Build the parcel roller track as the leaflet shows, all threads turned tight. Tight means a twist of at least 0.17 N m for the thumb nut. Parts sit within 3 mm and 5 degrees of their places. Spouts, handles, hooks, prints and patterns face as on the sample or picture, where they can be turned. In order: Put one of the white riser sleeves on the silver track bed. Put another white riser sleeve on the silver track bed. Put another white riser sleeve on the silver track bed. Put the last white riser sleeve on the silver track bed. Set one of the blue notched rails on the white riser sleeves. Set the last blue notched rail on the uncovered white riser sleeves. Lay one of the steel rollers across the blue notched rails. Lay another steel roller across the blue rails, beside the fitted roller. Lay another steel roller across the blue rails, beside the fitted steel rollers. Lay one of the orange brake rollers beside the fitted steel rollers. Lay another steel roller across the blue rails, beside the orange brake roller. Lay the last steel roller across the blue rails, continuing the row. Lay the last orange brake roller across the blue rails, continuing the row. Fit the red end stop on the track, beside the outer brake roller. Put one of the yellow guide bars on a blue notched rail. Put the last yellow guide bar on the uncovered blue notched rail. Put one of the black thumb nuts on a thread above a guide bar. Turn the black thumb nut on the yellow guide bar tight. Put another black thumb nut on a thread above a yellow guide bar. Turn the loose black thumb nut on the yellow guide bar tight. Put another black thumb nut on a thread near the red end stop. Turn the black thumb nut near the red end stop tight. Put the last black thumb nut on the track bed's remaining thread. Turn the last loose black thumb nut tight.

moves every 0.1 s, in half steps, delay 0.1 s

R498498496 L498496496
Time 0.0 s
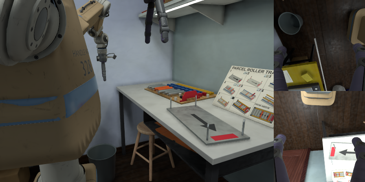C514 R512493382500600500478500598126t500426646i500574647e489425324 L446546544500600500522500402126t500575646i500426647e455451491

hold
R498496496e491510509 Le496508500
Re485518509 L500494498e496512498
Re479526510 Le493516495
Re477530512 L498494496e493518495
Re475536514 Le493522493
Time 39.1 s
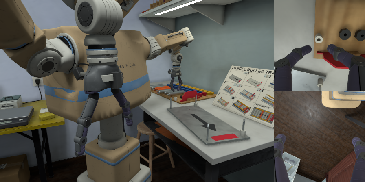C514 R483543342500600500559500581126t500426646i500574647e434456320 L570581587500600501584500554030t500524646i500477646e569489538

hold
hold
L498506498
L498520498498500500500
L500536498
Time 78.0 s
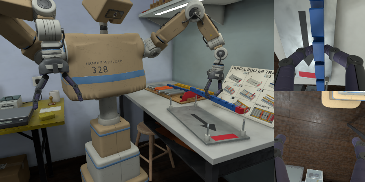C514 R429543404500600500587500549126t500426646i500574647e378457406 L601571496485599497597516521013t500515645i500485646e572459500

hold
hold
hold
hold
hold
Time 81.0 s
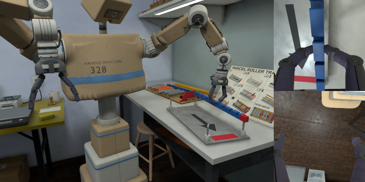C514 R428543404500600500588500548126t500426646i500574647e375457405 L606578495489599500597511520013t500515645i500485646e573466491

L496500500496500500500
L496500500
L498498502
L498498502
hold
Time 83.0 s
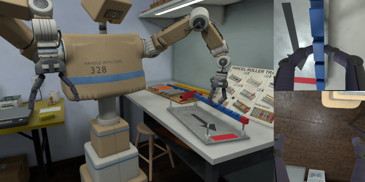C514 R428543404500600500588500548126t500426646i500574647e375457405 L606582495489599498597511520013t500515645i500485646e575470490

L494496505
L492496501
L494498501
L500500500
L500506500
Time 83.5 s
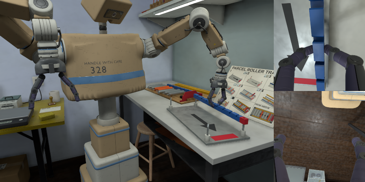C514 R428543404500600500588500548126t500426646i500574647e375457405 L606582495489599498597511520013t500515645i500485646e575470489

L498510500
L498506500
hold
hold
hold
hold
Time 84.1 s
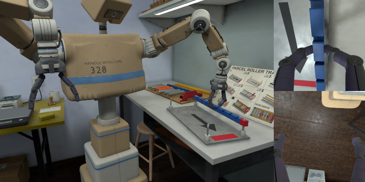C514 R428543404500600500588500548126t500426646i500574647e375457405 L606585495489599498597511520013t500515645i500485646e576472489

hold
L498494498
hold
hold
L496502500
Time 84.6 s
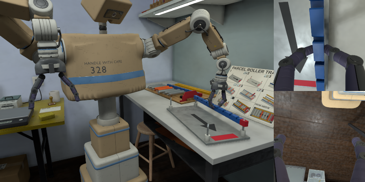C514 R428543404500600500588500548126t500426646i500574647e375457405 L606585495489599498597511520013t500515645i500485646e576472489

L496510500e503518490
L498516500e505524488
L498516500t500472484i500537478e505524490
L498512500e503518494
L498510500t500479489i500530485e504514496
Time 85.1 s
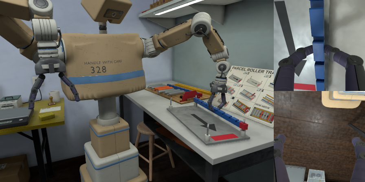C514 R428543404500600500588500548126t500426646i500574647e375457405 L606589495489599498597511520013t500515645i500485646e577476487

L498504500t500493497i500511496e502510496
L498502500t500501500i500499500e499510492
Lt500503500i500497500e499508494
Lt500504500i500496500
hold
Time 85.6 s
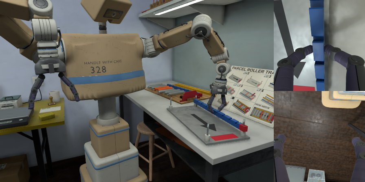C514 R428543404500600500588500548126t500426646i500574647e375457405 L606591494489599498597511520019t500517645i500482646e577479486

L496498502
L496496502t500502500i500498500
L498486502t500502501i500498500
L498474502t500502501
L500458504t500502501
L505446508500502498500
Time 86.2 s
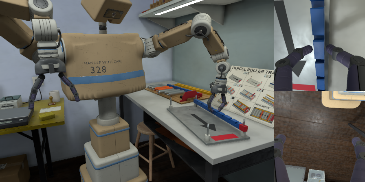C514 R428543404500600500588500548126t500426646i500574647e375457405 L606588494489599498597511520026t500521646i500479646e576477486

L515438515500508498500i500499500
L528436522500514496500
L541450532501520494500
L552464540501524494500
L552480540499524494500
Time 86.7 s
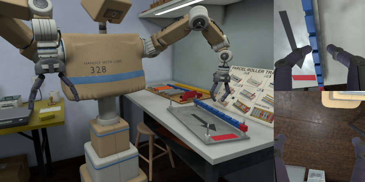C514 R428543404500600500588500548126t500426646i500574647e375457405 L613574499492600499599508511028t500522646i500478646e574469489

L543490536499522494500
L533496527499516494500
L520498516502510496500
L509496509
L500496504500502498500
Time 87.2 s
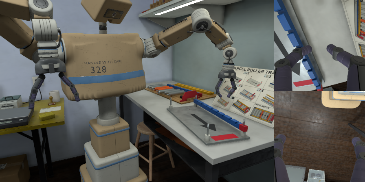C514 R428543404500600500588500548126t500426646i500574647e375457405 L624572507496600500600504493028t500522646i500478646e579471495

hold
hold
L498496500500500500500
B499503507
B497508518
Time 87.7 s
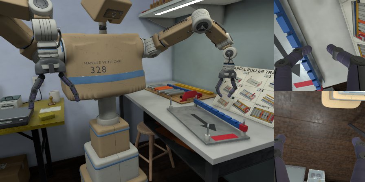C514 R428543404500600500587500549126t500426646i500574647e375457405 L624571508497600500600503492028t500522646i500478646e579472495

B495513531
L500500504 B493518542
B491522554
B488526564
B487529571
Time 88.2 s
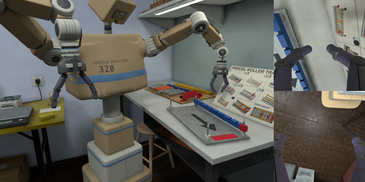C514 R448543408500600500579500561126t500426646i500574647e392457402 L626571540497600500600503507028t500522646i500478646e583472517

B486531575
B487531575
B486532576
B486531574
B488528568
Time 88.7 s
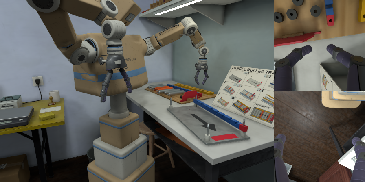C514 R483543425500600500559500581126t500426646i500574647e430457403 L617572602497600499594503535028t500522646i500478646e582472567

B490525560
B491522552
B493517541
B495512529
B497507517
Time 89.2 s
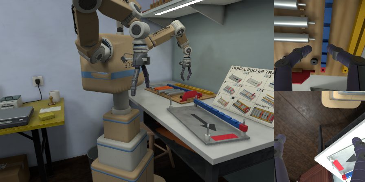C514 R504543443500600500542500591126t500426646i500574647e459457411 L600572642497600498585503553028t500522646i500478646e572471603

hold
hold
hold
hold
hold
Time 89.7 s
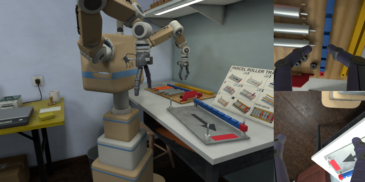C514 R506543444500600500540500592126t500426646i500574647e463457413 L598571645497600498584503554028t500522646i500478646e570471608

L499504508500504498500
L500510518502506498500
L501520530502510498500
L501526538502514496500
L501520532502512496500
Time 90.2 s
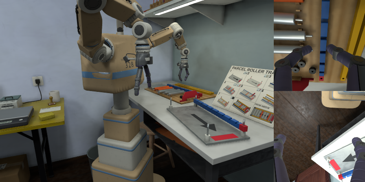C514 R506543444500600500540500592126t500426646i500574647e463457413 L599575650498600499587502549028t500522646i500478646e571475611

L500514524502508498500
L499506512502504498500
hold
hold
hold
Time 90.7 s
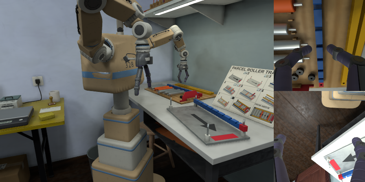C514 R506543444500600500540500592126t500426646i500574647e462457413 L600579655500600500590500545028t500522646i500478646e572479615

hold
hold
L496496500
hold
L496498500
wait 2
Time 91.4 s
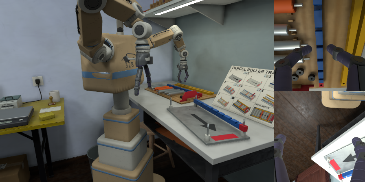C514 R506543444500600500540500592126t500426646i500574647e463457413 L599579655500600500589500545028t500522646i500478646e572479615

L498506498
L498520498
L498540500
L498552498
L498552500
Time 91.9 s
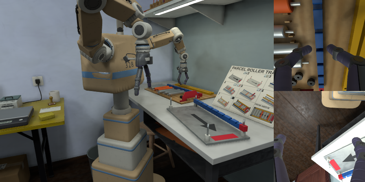C514 R506543444500600500540500592126t500426646i500574647e463457413 L599586655500600500589500545028t500522646i500478646e573483616

L498546500
L498536498
L496524498t500495500i500504500
L496512498
L498506500t500495500i500504500
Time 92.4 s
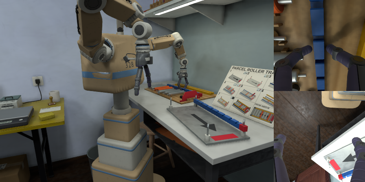C514 R506543444500600500540500592126t500426646i500574647e462457413 L599596655500600500589500545025t500520646i500479646e574491618

Lt500495500i500504500
Lt500495500i500504500
L498496498t500495500i500501500
Lt500490495i500515494
Lt500480489i500530484
Lt500472483i500541474
L498494498i500540475
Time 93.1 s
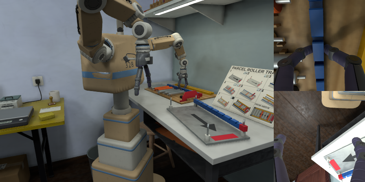C514 R506543444500600500540500592126t500426646i500574647e462457413 L600597655500600500589500545014t500514646i500483646e574492618

L498484498
L496470498t500474485
L496450498
L498430498
L491416491
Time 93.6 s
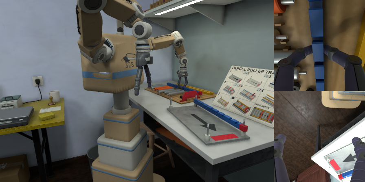C514 R506543445500600500540500592126t500426646i500574647e462457413 L599592655500600500589500545013t500513645i500484646e574489617

L484414481500502502500
L473422464500504502500
L461438451500506500500
L450462434500508500500e490458431
L441478423500508502500e489466423
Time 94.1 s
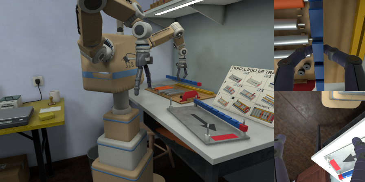C514 R506543444500600500540500592126t500426646i500574647e462457413 L595573648501600500591499542013t500513645i500484646e571473606

L437490419500508502500e489478423
L436496417498510500500e487484423
L436496417498510500500e483488425
L439496421498508502500e479488428
L448496432500506502500e479490440
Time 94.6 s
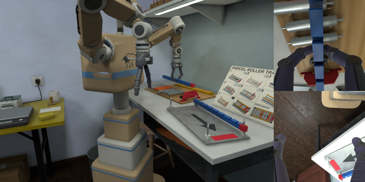C514 R506543444500600500540500592126t500426646i500574647e463457413 L579571627501600500594499535013t500513645i500484646e568466585

L457496446500506502500
L468496461
L478496474498504500500
L489496487
hold
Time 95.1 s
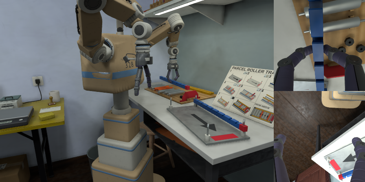C514 R505543444500600500540500592126t500426646i500574647e463456413 L569571614501600500595499530013t500513645i500484646e563465573

hold
R498498500 L498496502
hold
hold
hold
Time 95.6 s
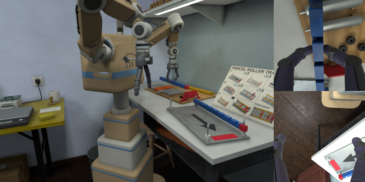C514 R505543444500600500540500592126t500426646i500574647e463457413 L568571613500600500595500530013t500513645i500484646e563464573

L498496502
hold
hold
L498496500
hold
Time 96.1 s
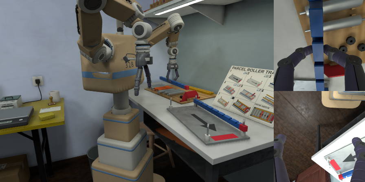C514 R505543444500600500540500592126t500426646i500574647e463457413 L568571613500600500595500530013t500513645i500484646e563465573

B501498500
B503493499
B506485498
B510476497
B513467496
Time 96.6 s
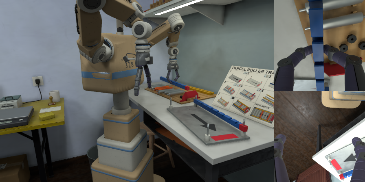C514 R505543442500600500540500591126t500426646i500574647e462457409 L569571610500600500596500530013t500513645i500484646e563465569

B516460494
B519454493
B522448493
B523444492
B525440491
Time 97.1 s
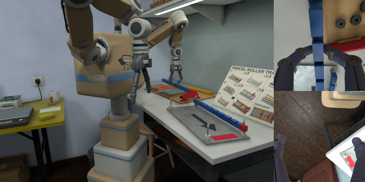C514 R503543416500600500542500591126t500426646i500574647e459457385 L570571583500600500596500528013t500513645i500484646e563465543

B526438491
B527435491
B526435491
B527434491
B526437491
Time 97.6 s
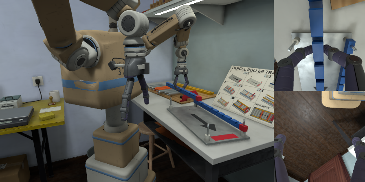C514 R498543379500600500545500589126t500426646i500574647e453457350 L570571544500600500597500524013t500513645i500484646e562465504

B524442492
B522445492
B520450493
B518455494
B516462495
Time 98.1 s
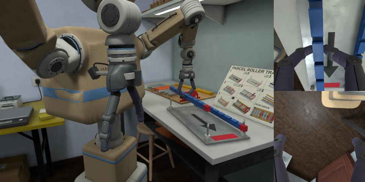C514 R491543344500600500548500588126t500426646i500574647e446457317 L569571507500600500598499521013t500513645i500484646e560465467

B513470495
B509478497
B505486498
hold
hold
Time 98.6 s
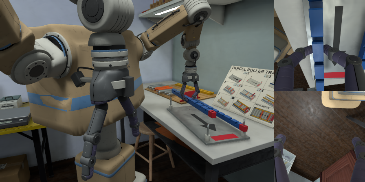C514 R488543327500600500549500587126t500426646i500574647e442456301 L568571489500600500598500520013t500513645i500484646e559465450

hold
hold
hold
hold
hold
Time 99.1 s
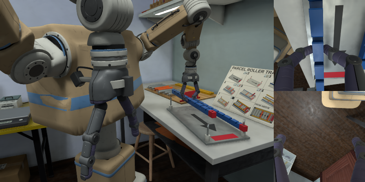C514 R488543327500600500549500587126t500426646i500574647e442457301 L568571489500600500598500520013t500513645i500484646e559465449

hold
L492498499
L487500493502500502500
L481504490
L477506488502500502500
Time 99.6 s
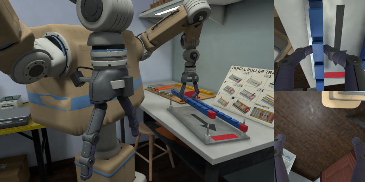C514 R488543328500600500549500587126t500426646i500574647e442457301 L567572488500600501598500520013t500513645i500484646e558465448

L481504490502500502500
L485502493
L492498497500500502500
L496496498
hold
